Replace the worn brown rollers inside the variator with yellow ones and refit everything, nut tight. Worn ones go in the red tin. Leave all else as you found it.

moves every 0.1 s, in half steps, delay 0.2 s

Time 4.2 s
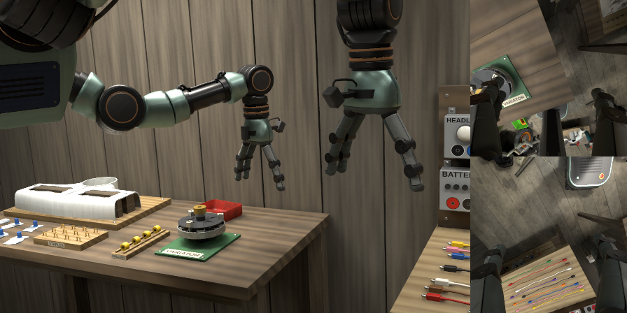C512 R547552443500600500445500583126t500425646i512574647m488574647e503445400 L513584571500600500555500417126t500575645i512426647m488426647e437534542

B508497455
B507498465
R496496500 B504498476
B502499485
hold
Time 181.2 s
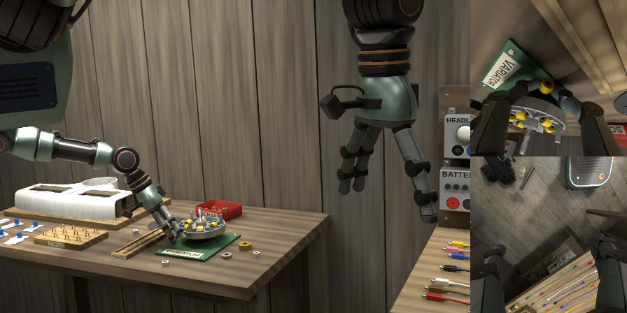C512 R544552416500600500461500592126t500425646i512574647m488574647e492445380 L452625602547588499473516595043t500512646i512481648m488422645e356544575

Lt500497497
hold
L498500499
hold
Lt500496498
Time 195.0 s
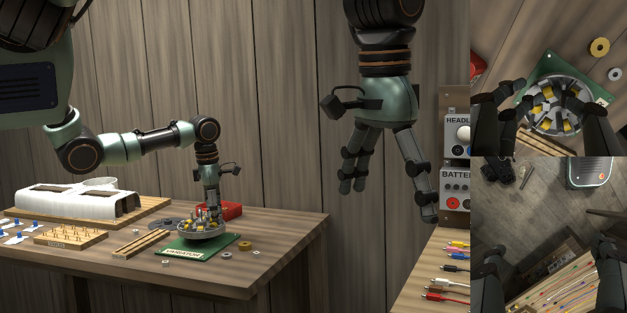C512 R544552416500600500461500592126t500425646i512574647m488574647e492445380 L480616606505600503505503400025t500516646i512459646m488488647e406558567

Lt500494499m500500501
Lt500496500m500502501
Lt500496500m500503500
Lt500502500m500497500
Lt500504499
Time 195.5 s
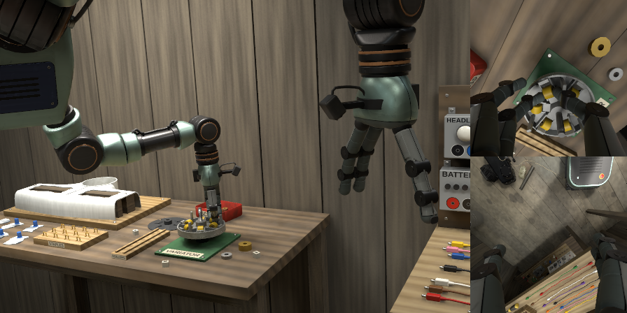C512 R544552416500600500461500592126t500425646i512574647m488574647e492445380 L480616606505600503505503400024t500514645i512459646m488487647e406558567

Lt500502498
Lt500504499m500497499
Lt500502501m500497499
Lm500498500
hold
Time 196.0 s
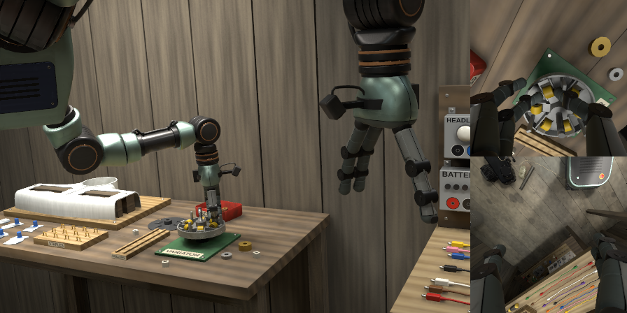C512 R544552416500600500461500592126t500425646i512574647m488574647e492445380 L480616606505600503505503400029t500517644i512459646m488484647e406558567

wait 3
L498492499
L498484499
L498472499
L498466499
L497468501
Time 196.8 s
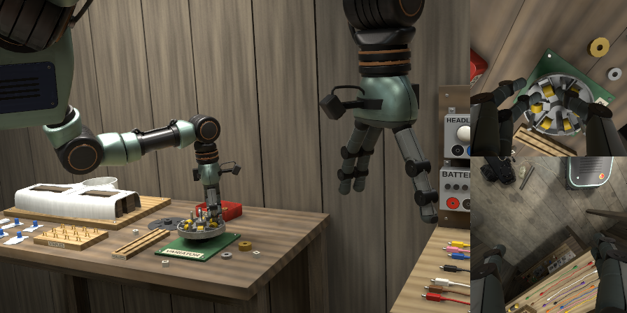C512 R544552416500600500461500592126t500425646i512574647m488574647e492445380 L480615606505600503505503400031t500519645i512459646m488482647e406558567

L497476501
hold
L498496499
hold
hold
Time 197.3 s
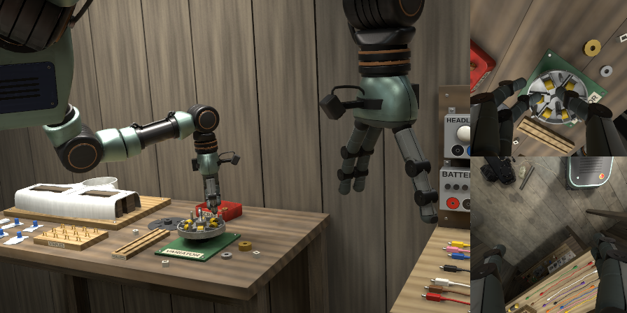C512 R544552416500600500461500592126t500425646i512574647m488574647e492445380 L480608606505600503505503400031t500519645i512459646m488482647e405557568

L490498509498494499500t500516496i500505489m500482489
L479500520498486499500t500514490i500509484m500486484
L462502537497474501500t500511485i500509486m500489486
L448504550497462501500t500501488i500508493m500501492
L432508568497450501500t500498494i500503498m500501498
L424514578497442501500t500498498i500504500m500504500
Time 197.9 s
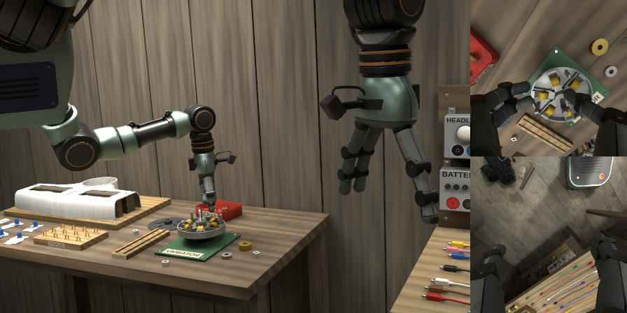C512 R544552416500600500461500592126t500425646i512574647m488574647e492445380 L476609609504600502515502401045t500531636i512469632m488470633e402556572

L422516579496440500500t500498499i500502500
L421520581497438501500t500503504i500505499m500505499
L422520579497440501500t500498500i500501500m500501500
L426522574497444501500
L436526563499452502500m500499500
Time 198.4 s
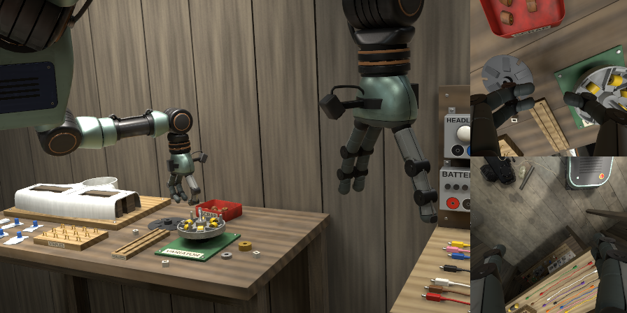C512 R544552416500600500461500592126t500425646i512574647m488574647e492445380 L457613629502600501561500421038t500529630i512474630m488474631e389548585

L453530548499464502500
L472528528499478502500
L484526513502488501500
L494520504
L498512499
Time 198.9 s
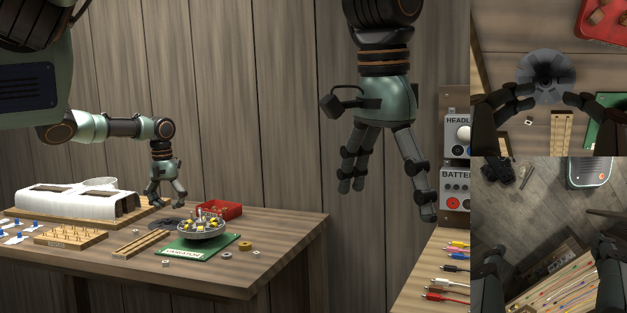C512 R544552416500600500461500592126t500425646i512574647m488574647e492445380 L443620644501600499587499450036t500527629i512475631m488475631e387543590

L499504497500500500500
hold
hold
hold
hold
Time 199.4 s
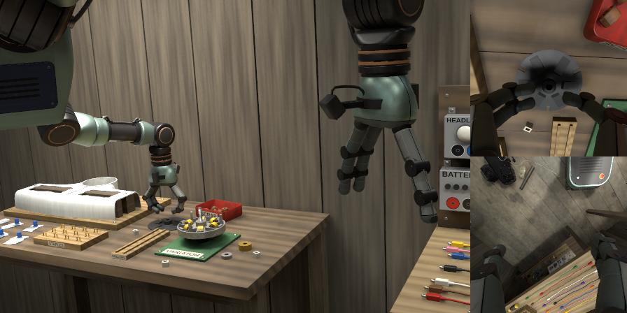C512 R544552416500600500461500592126t500425646i512574647m488574647e492445380 L442623644500600500588500452036t500527629i512475631m488474631e388544589

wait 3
L499502497
L499506497500498500500
L499512497
L498518499500498500500
L498522499
L499522497
L499516497
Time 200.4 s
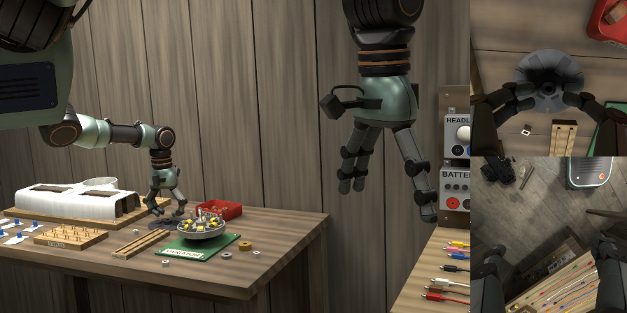C512 R544552416500600500461500592126t500425646i512574647m488574647e492445380 L442626644500600500588500453036t500527629i512475631m488474631e390545588

L498508499
L497502501
hold
hold
hold
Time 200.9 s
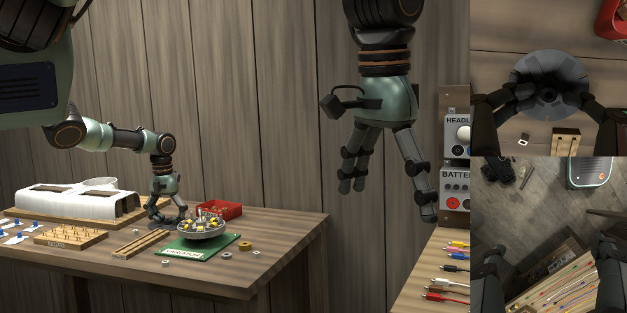C512 R544552416500600500461500592126t500425646i512574647m488574647e492445380 L443630644500600500588500453036t500527629i512475631m488474631e393545588

Lt500495500i500505500m500505500
hold
Li500505500m500505500
Lt500497500i500505500m500505500
Li500505500m500505500
Lt500497500i500505500m500505500
Lt500497500i500505500m500505500
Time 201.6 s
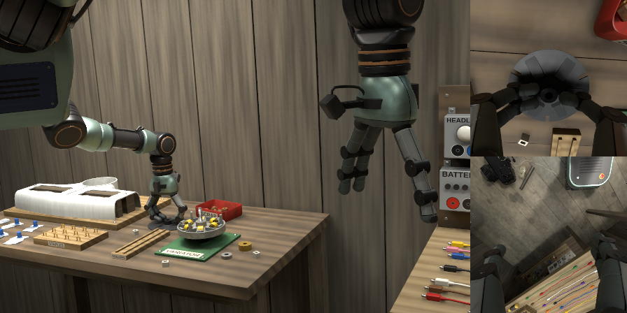C512 R544552416500600500461500592126t500425646i512574647m488574647e492445380 L443630644500600500588500453025t500522629i512480631m488480631e393545588

Lt500496500i500505500m500505500
Lt500501500i500505500m500505500
Lt500500499i500501500m500501500
Lt500494496i500505497m500504497
Lt500487493i500508495m500508495
Lt500484491i500512493m500511493
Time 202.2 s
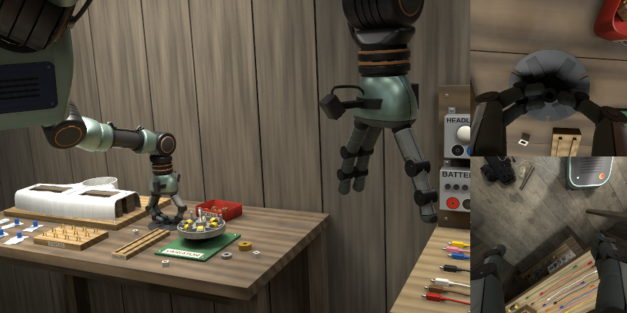C512 R544552416500600500461500592126t500425646i512574647m488574647e492445380 L442630644500600500588500453016t500520629i512487631m488487631e393545588

hold
L499496497t500483491i500514492m500513493
L499492497
L499484497t500484491
L499474497
L504464489
L514452475
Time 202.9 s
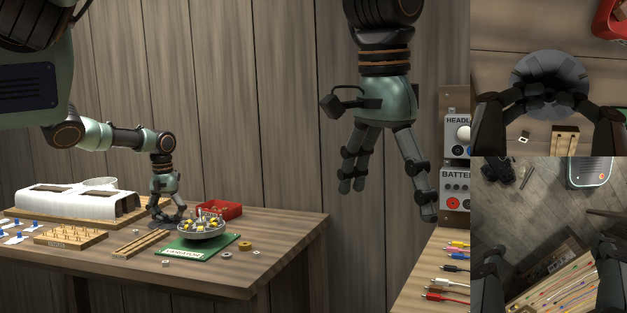C512 R544552416500600500461500592126t500425646i512574647m488574647e492445380 L443629644500600500588500453015t500518629i512486632m488486631e392545588

L525444458
L535438443
L542438433
L545438423
L549442418
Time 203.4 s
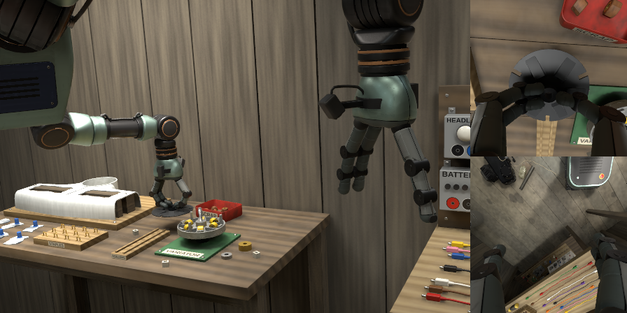C512 R544552416500600500461500592126t500425646i512574647m488574647e492445380 L449616634500600500588500453015t500518629i512486632m488487631e385545588

L553452415
L555460414
L553470414500502500500
L548480422
L537490439
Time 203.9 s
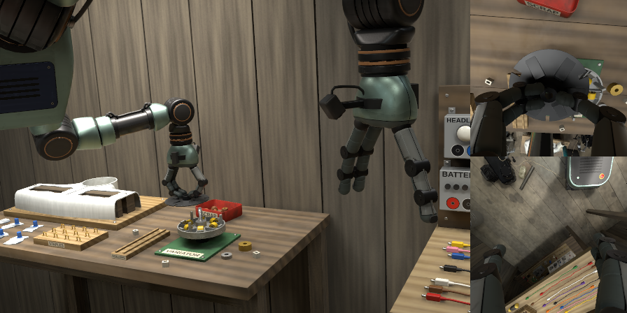C512 R544552416500600500461500592126t500425646i512574647m488574647e492445380 L461604615500600500588500453015t500518629i512486632m488487631e389551581

L526500456
L514508475
L504512491
L499510497498500499500t500485491i500515490m500514491
hold
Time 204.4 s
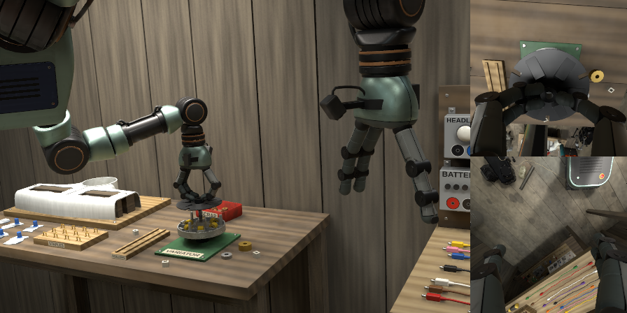C512 R544552416500600500461500592126t500425646i512574647m488574647e492445380 L470603600500600500588500452015t500518629i512486632m488487631e398557570

hold
L497498501
hold
L498498499
L498498499
L498500499
L498504499502502501500
L498508499
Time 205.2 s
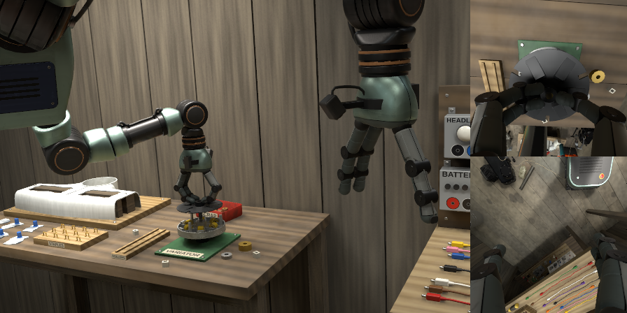C512 R544552416500600500461500592126t500425646i512574647m488574647e492445380 L470605600500600500588500452015t500518629i512486632m488487631e398558569

L498508499
L498506499499500502500
hold
hold
Lt500485492
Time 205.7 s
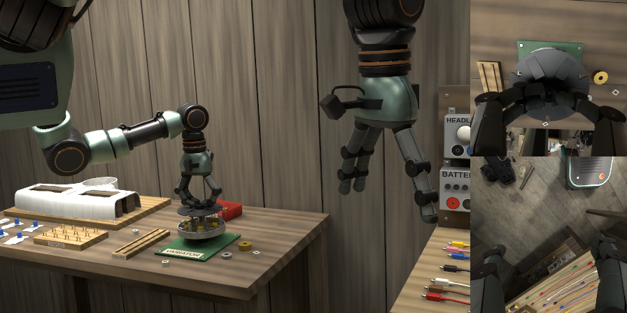C512 R544552416500600500461500592126t500425646i512574647m488574647e492445380 L470607600499600500587501452015t500518629i512486632m488487631e398558568

hold
hold
L498500499
L498504499
L498508499
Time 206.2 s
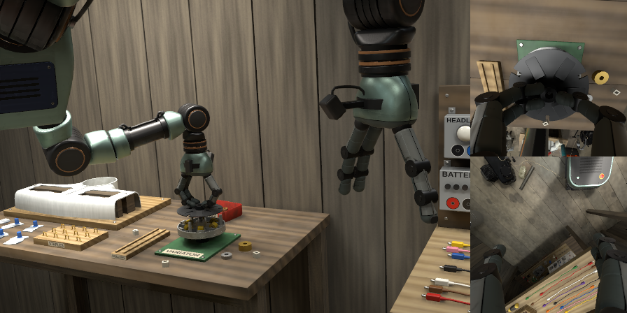C512 R544552416500600500461500592126t500425646i512574647m488574647e492445380 L470607600499600500587501452015t500518630i512486631m488487631e399558568

L497512501
L496516500
L496518499
L498516499
L498514499
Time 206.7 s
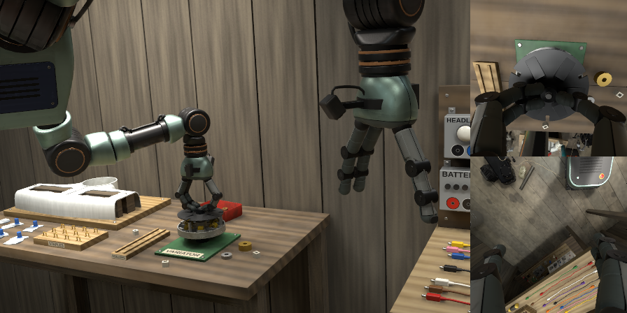C512 R544552416500600500461500592126t500425646i512574647m488574647e492445380 L470610600499600500588501452015t500518630i512486631m488487631e399559567

L498510499
L498506499
hold
hold
hold
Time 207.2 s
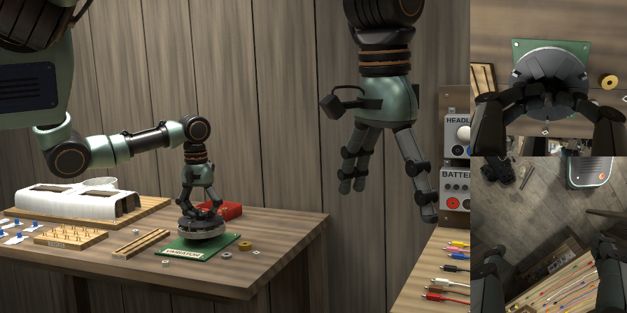C512 R544552416500600500461500592126t500425646i512574647m488574647e492445380 L470614600499600500587501452015t500518630i512486631m488487631e399559566

L498498499501498498500t500492497i500508495m500508496
L498498499501496498500t500500501i500501500m500501500
L498498499500496500500t500502500i500499500m500499500
Lt500503500i500497500m500497500
L498496499t500504500i500495500m500495500
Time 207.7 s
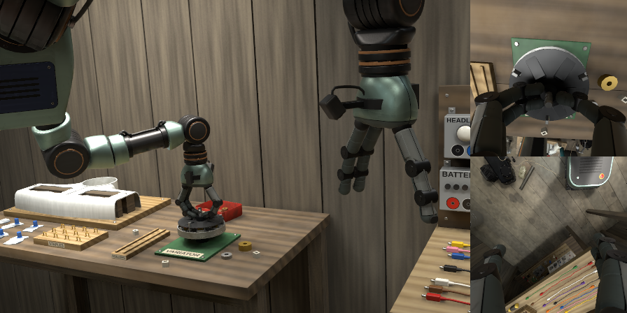C512 R544552416500600500461500592126t500425646i512574647m488574647e492445380 L470614600499600500588501453016t500519630i512486632m488486632e399559566

L497490501t500507500i500491500m500491500
L497482501500502500500t500506499i500490499m500490499
L499474497t500504500i500493499
L504464491
L509460482t500501500
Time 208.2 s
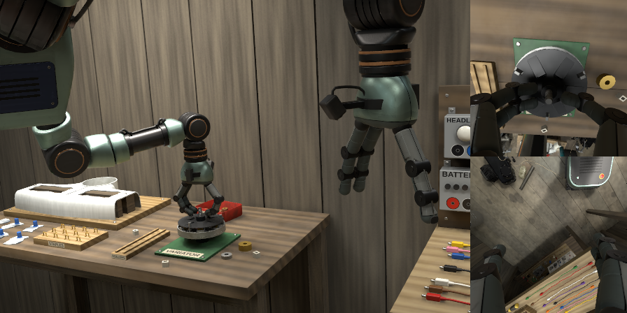C512 R544552416500600500461500592126t500425646i512574647m488574647e492445380 L470612600499600500588501453033t500526630i512476631m488477631e399559566

L518468466
L526480450500498500500
L535504439501496498500
L540524430501494498500
L539544427t500499500
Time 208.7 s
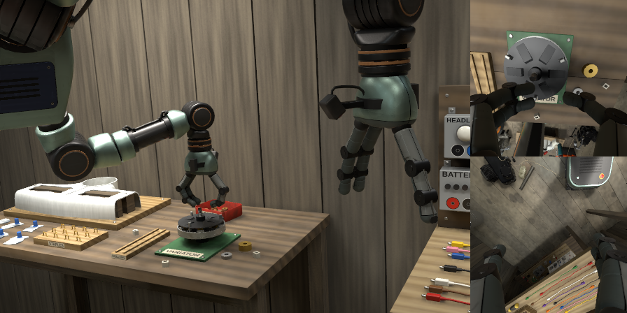C512 R544552416500600500461500592126t500425646i512574647m488574647e492445380 L475605592499600501589501454037t500528630i512474631m488474631e402560563

L537554433498496499500
L531558443498496499500
L523554458
L512544475501498498500
L504534489
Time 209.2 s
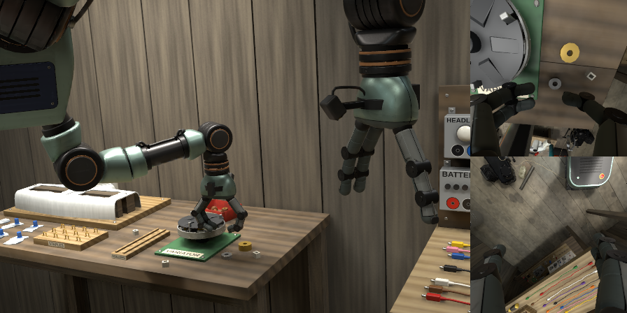C512 R544552416500600500461500592126t500425646i512574647m488574647e492445380 L485618575500600500590500457036t500527629i512474631m488474631e411563545

L500522496
L497512501
L497506501
hold
hold
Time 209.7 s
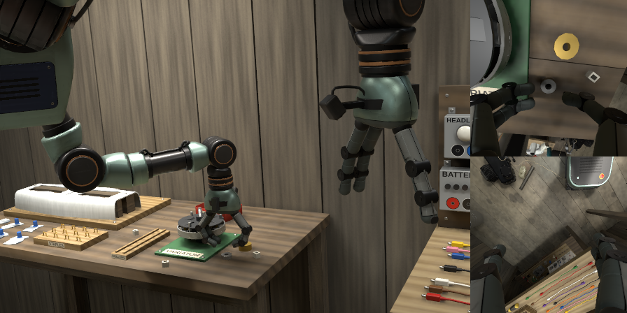C512 R544552416500600500461500592126t500425646i512574647m488574647e492445380 L487625573500600500591500458036t500527630i512474631m488474631e413563542

hold
hold
hold
L497498503
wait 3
L497502501t500502500i500498500m500498500
L497506501
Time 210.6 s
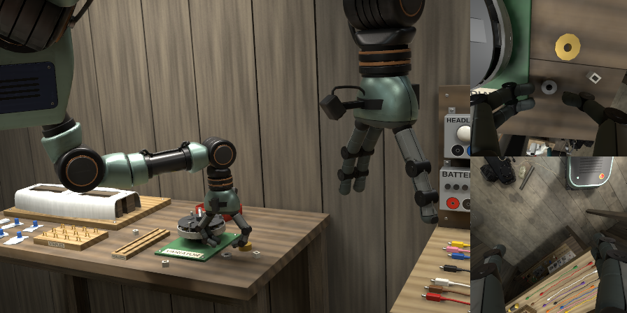C512 R544552416500600500461500592126t500425646i512574647m488574647e492445380 L487625573500600500591500458036t500527630i512474631m488474631e413563542

L497512501
L497516501
L498516499
L498516499
L498512499
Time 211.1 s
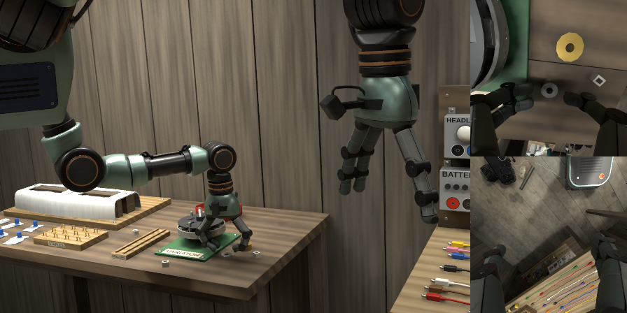C512 R544552416500600500461500592126t500425646i512574647m488574647e492445380 L486628573500600500591500458039t500528630i512472631m488472631e413563542

L497508501
hold
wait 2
Lt500494500i500505500m500505500
hold
Li500505500m500505500
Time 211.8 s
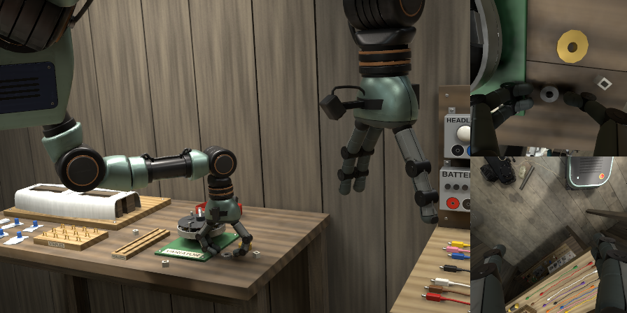C512 R544552416500600500461500592126t500425646i512574647m488574647e492445380 L486631573500600500591500458039t500528630i512472631m488472631e413563542

Li500505500m500505500
Lt500499500i500505500m500505500
Lt500498500i500505500m500505500
Lt500497500i500505500m500505500
Lt500497500i500505500m500505500
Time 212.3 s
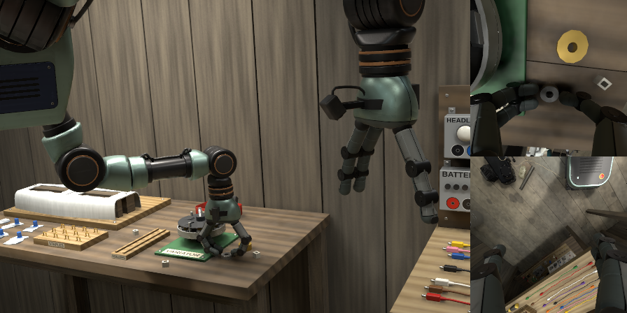C512 R544552416500600500461500592126t500425646i512574647m488574647e492445380 L486631573500600500591500458026t500522630i512480631m488480631e413563542

Lt500496500i500505500m500505500
Lt500496500i500505500m500505500
Lt500499499i500502499m500501499
Lt500496497i500504497m500503498
Lt500493495i500506496m500505496
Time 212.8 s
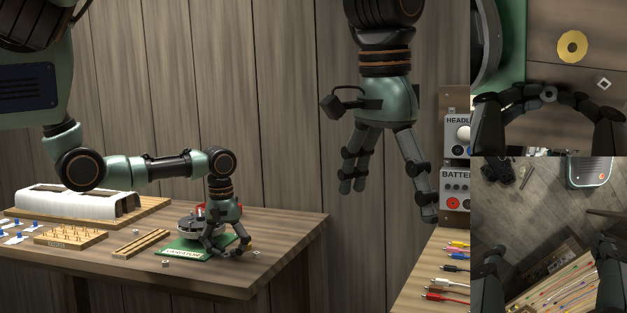C512 R544552416500600500461500592126t500425646i512574647m488574647e492445380 L486630573500600500591500458018t500520631i512485632m488485631e413563542

Lt500492495m500506496
Lt500491496i500508497m500507497
L497494501
L497486501
L497476501t500491495i500508496
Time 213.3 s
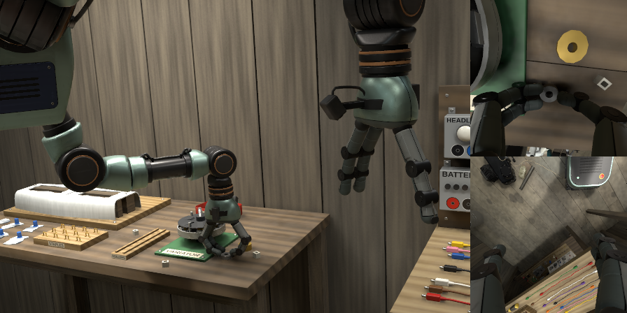C512 R544552416500600500461500592126t500425646i512574647m488574647e492445380 L486631573500600500591500458018t500520630i512485631m488485631e413563542

L493464506
L490448513
L484434524
L480428535
L470428548
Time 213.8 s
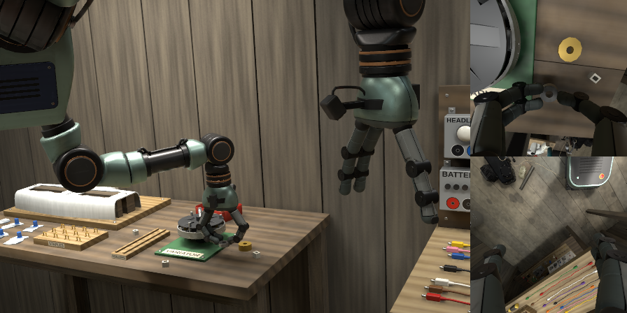C512 R544552416500600500461500592126t500425646i512574647m488574647e492445380 L486623574500600500591500458018t500520630i512485632m488485631e412563543

L463434561
L456444573
L453460576
L454474572
L464488559
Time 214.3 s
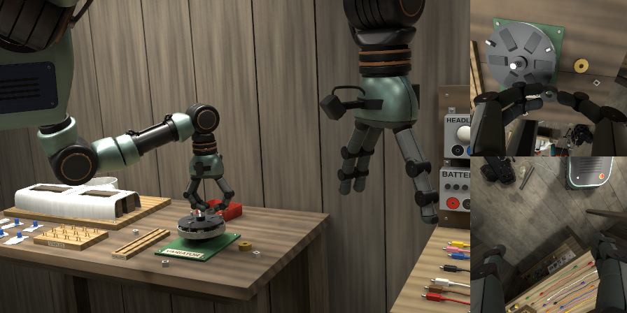C512 R544552416500600500461500592126t500425646i512574647m488574647e492445380 L477605589501600500591500458018t500520630i512485632m488485631e405562556

L476498540
L486508520
L493512508
L496510500
L498504499
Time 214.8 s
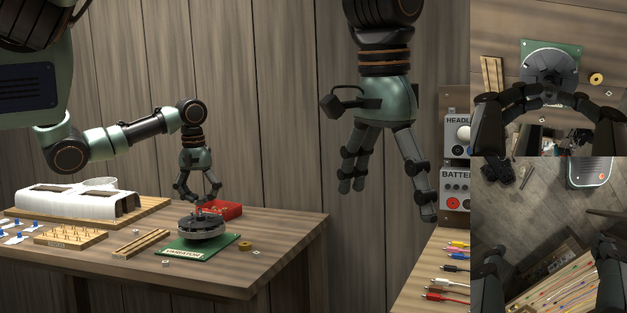C512 R544552416500600500461500592126t500425646i512574647m488574647e492445380 L470604601500600500591500458018t500520630i512485632m488485631e398558570

hold
hold
hold
L498500499
L498504499
L498508499499500497500
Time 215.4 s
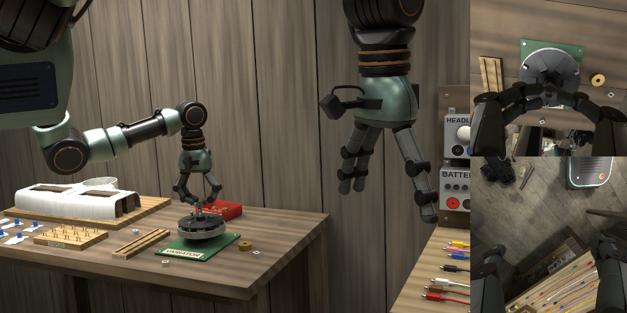C512 R544552416500600500461500592126t500425646i512574647m488574647e492445380 L470605601500600500591500458018t500520630i512485632m488485631e397558569

L498510499
L498508499
L498506499
hold
hold
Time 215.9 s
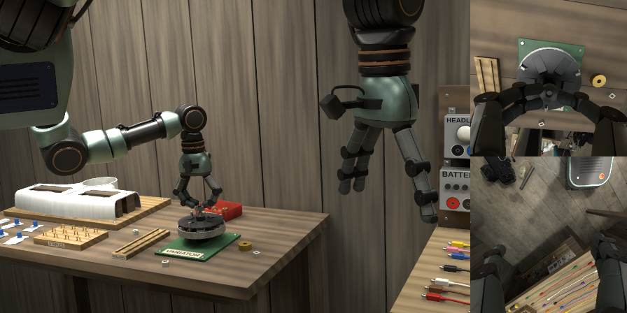C512 R544552416500600500461500592126t500425646i512574647m488574647e492445380 L470608601501600500591499458018t500520630i512485632m488485631e397558569

hold
L498502499
L498506499
L498512499
L498514499
L498512499
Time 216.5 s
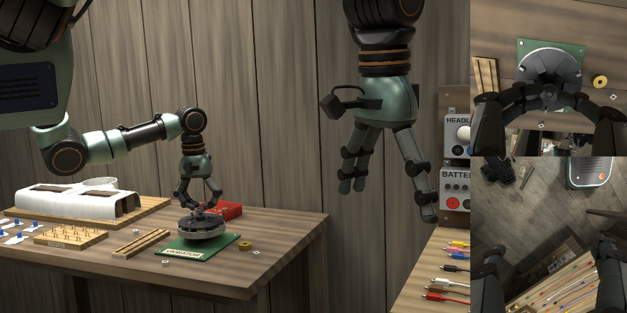C512 R544552416500600500461500592126t500425646i512574647m488574647e492445380 L470609601501600500591499458018t500520630i512485632m488485631e397558568

L497508501
L497504501
hold
hold
L498500499t500495498i500504498m500503499
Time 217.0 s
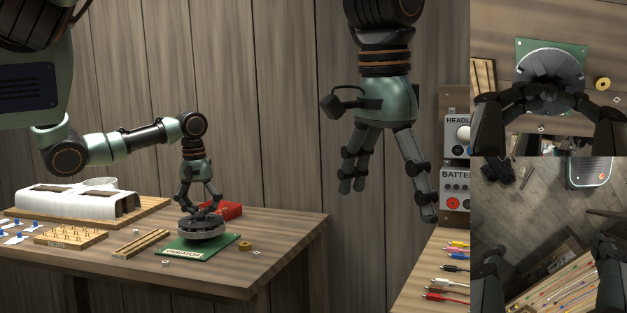C512 R544552416500600500461500592126t500425646i512574647m488574647e492445380 L470611601501600500591499458018t500520630i512485631m488485631e397558568

L498500499500502500500t500499500i500501500m500501500
L498500499500504500500t500502500i500498500m500498500
Lt500503500i500497500m500497500
L498496499t500505500i500495500m500495500
L497490501t500509500i500489500m500490500
L497482501500498500500i500489499m500489499
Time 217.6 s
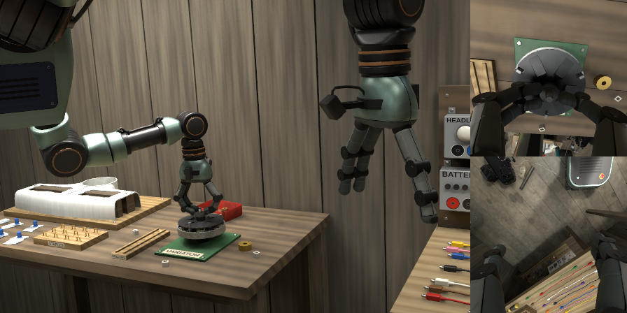C512 R544552416500600500461500592126t500425646i512574647m488574647e492445380 L470612600501600500590499456022t500522630i512483631m488483631e397559567

L498478499t500504500i500492499
L498474499500498500500m500496500
L497472501t500500499
L499476502501498503500
L500484500
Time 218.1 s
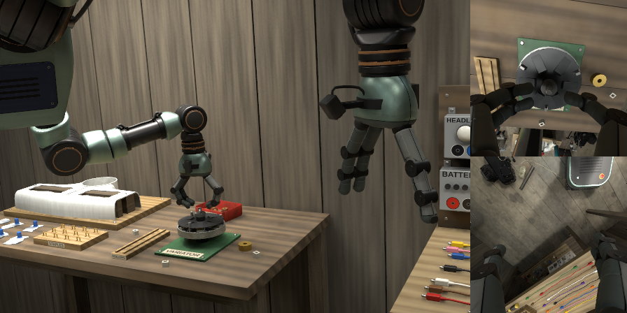C512 R544552416500600500461500592126t500425646i512574647m488574647e492445380 L470607600501600500590499457040t500529630i512472631m488472631e397558569

L498492499
hold
hold
hold
Lt500501502i500498502m500498502
L498498499t500509509i500489510m500489510
